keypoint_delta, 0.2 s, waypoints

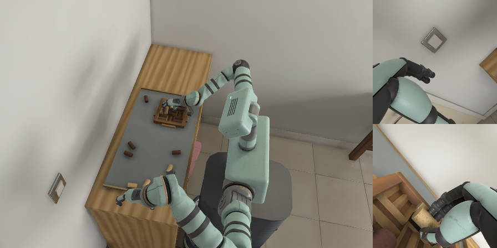R -26 1327 1106, -39 91 10, -91 -40 10, 17, tips 12 25 105, 18 55 105, 4 55 106. L -98 912 366, 0 100 0, 98 0 -18, 81, tips 13 10 103, 18 -89 104, 3 -90 105. Base. Camera 1367, 5 80 60, 100 -7 0

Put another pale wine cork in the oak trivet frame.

R500500500505502500495498501t500497500i500503500m500503500 L500500500500500500500500500 B500500500
